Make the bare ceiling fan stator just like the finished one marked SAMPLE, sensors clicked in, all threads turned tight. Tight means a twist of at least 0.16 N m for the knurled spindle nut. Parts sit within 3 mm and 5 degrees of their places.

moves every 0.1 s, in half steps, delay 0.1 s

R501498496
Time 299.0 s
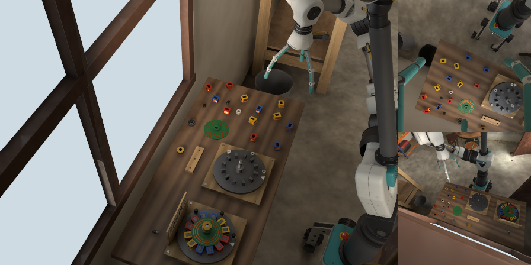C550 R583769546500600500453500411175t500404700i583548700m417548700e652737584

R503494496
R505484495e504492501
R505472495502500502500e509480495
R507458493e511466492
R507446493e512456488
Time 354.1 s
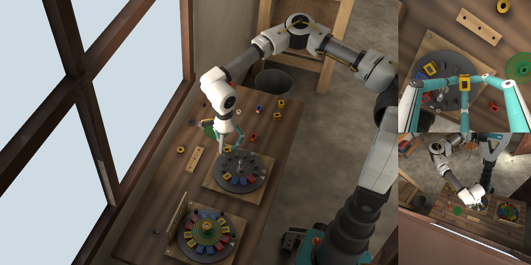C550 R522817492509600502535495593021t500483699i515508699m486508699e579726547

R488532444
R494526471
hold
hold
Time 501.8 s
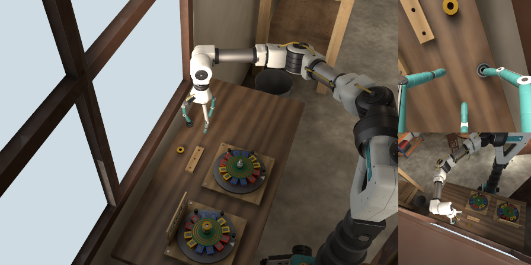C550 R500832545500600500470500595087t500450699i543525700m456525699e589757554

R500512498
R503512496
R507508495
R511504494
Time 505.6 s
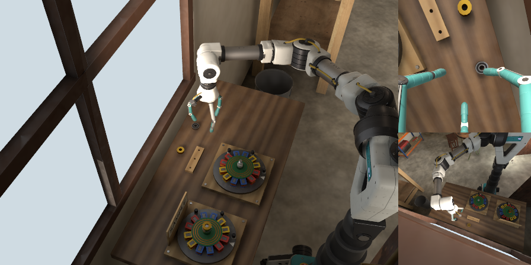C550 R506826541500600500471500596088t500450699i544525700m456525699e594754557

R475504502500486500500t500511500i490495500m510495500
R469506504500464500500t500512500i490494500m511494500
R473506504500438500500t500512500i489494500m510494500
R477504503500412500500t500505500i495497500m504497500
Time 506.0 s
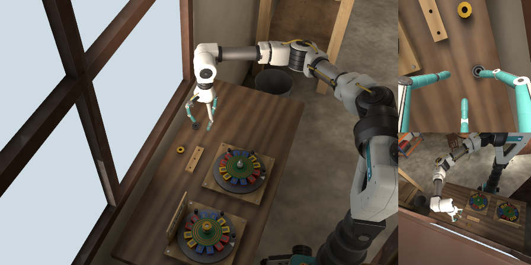C550 R502827542500600500462500592065t500462699i534520700m466519699e591755556

R481502503500396500500t500505499i493496498m506497499
R481502503500400500500t500502500i498499500m502499500
R481502503500414500500t500504500i496498500m504498500
R473504504500442500500t500501500i498499500
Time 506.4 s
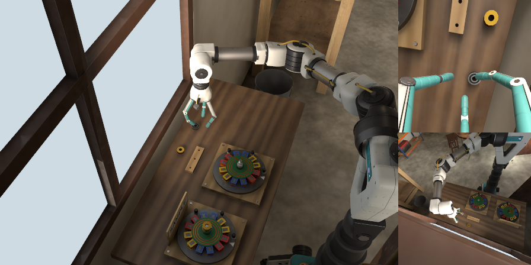C550 R499828543500600500422500563052t500468699i528516699m472516699e588754554

R465508507t500506499i491495498m508495499
R469506506t500500501i499500500m500500501
Rt500504499i495497499m505497499
Rt500498501i503502502m497502501
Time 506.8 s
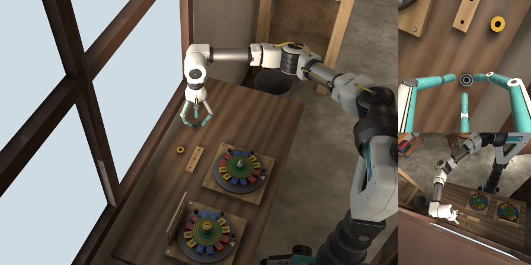C550 R494829544501600500411501546042t500471699i523514699m476514699e583755551

Ri503501501
Rm497502501
hold
R502500498
R502512498500500502500
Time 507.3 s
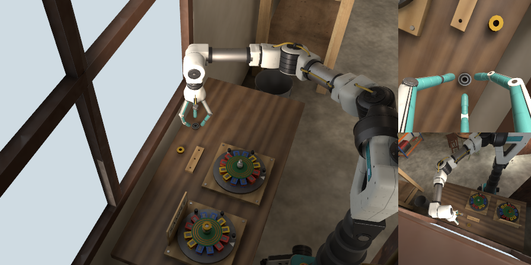C550 R494829544500600500411500546046t500470700i526515700m475515700e583755551

R500526498
R500536498
R500538498
R502528498
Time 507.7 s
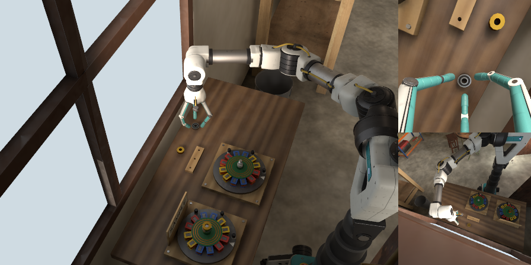C550 R493833544500600500411500546046t500470700i526515700m475515700e583756551

hold
hold
hold
hold
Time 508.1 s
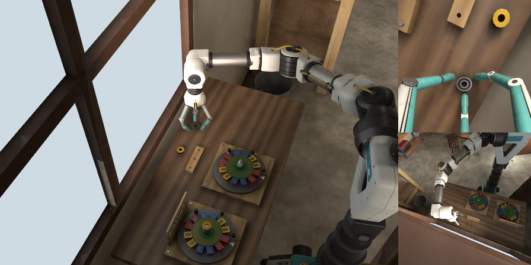C550 R493836544500600500411500546046t500470700i526515700m475515700e583757551

R503498496502502500500t500506500i495498500m505497500
R503500496
Rt500506500i495497500
Rt500506500i495497500m505497500
Rt500506500m505497500
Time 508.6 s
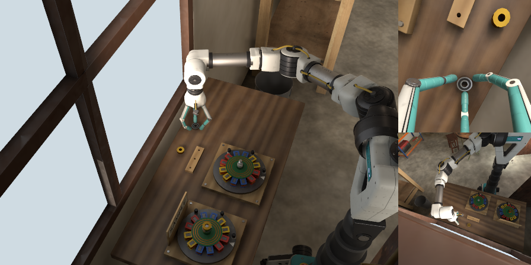C550 R494836544500600500412500547035t500476700i521512700m480512700e583757551

Rt500506500i495497500
Rt500502500i495497500m501499500
Rt500504499i496498499m504497499
Rt500508497i492495496m510494496
Rt500511496i488493495m514492495
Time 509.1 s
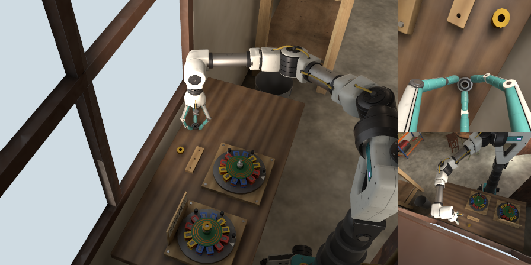C550 R494836544500600500412500547028t500480700i517510700m482510700e583757551

hold
R503494496i488494496
R503474496
R503444496500502500500
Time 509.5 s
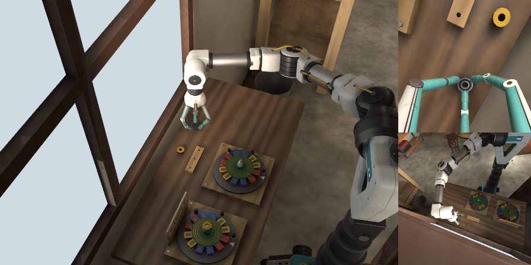C550 R494836544500600501412499547026t500482699i517510699m483510699e583757551

R505402493500506500500
R511370481500510500500
R531360454500512500500
R551368427500514500500
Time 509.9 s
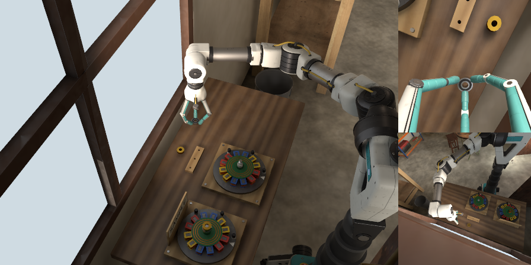C550 R494823543500600500413499550026t500482699i517510699m483510699e584751553

R572402393500514500500
R588438371500516500500
R598468357500516498500
R603486351500516498500
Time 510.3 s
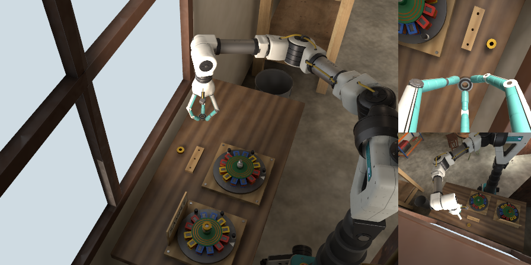C550 R503809530499600501417498555026t500482699i517510699m483510699e588749556

R603494349498516498500
R603498349498516498500i487495496
R598500357498514498500
R590504368498514500500
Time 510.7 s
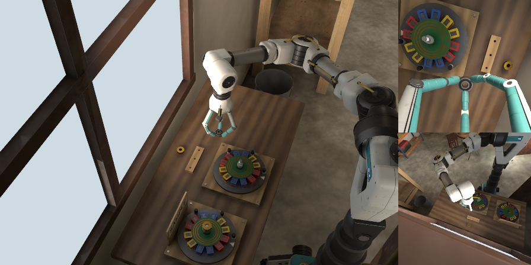C550 R518808508499600501422498562026t500482699i517510699m483510699e591750557

R579510386
R567514405498508500500
R548522432498506498500
R531528456
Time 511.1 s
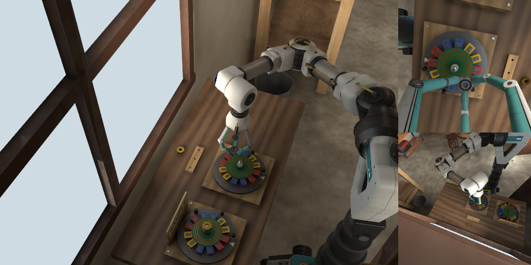C550 R531809490499600501426498567026t500482699i516511699m483510699e589753555

R516524476
hold
hold
R503500496
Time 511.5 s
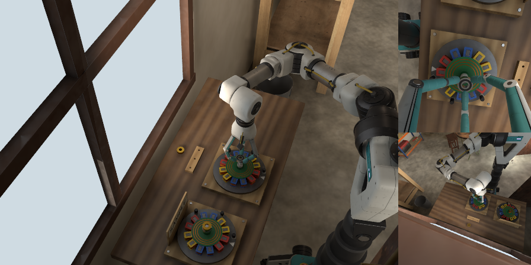C550 R535813485500600501427500568026t500482699i516511699m483510699e587756554

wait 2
R503498496
R505500497
R505502497t500508498
R505508497
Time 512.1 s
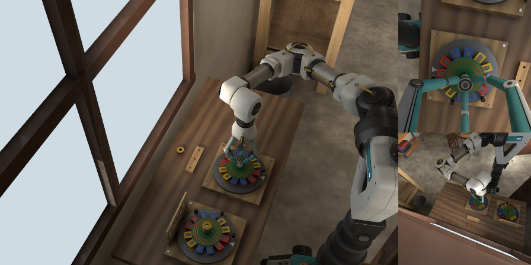C550 R535813485500600500427500568026t500482699i516511699m483510699e588756554

R505510497
R503512496
R502514498
R502514498
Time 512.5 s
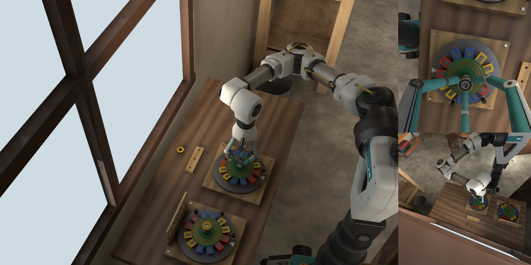C550 R535815484500600500427500568026t500482699i516511699m483510699e588757554

R502514498
R500514498
R501514496
hold
